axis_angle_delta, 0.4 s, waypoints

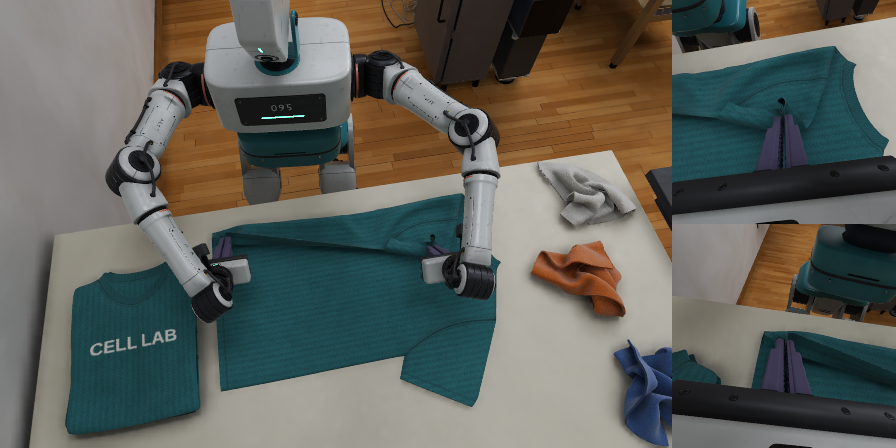R 391 -159 841, -78 -8 -62, -10 100 0, 3. L 445 336 843, -60 -7 -80, -11 99 0, 5. Base. Camera 887 98 1871, -46 1 -89, 6 100 -2

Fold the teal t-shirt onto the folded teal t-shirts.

right position: 0.0 0.0 -0.1; rotation: 0.22 0.92 -0.32 0.3; gripper: 4.3
left position: 0.0 0.0 0.0; rotation: 0.26 0.97 0.00 0.5; gripper: 4.5
base: 0.0 0.0 0.0
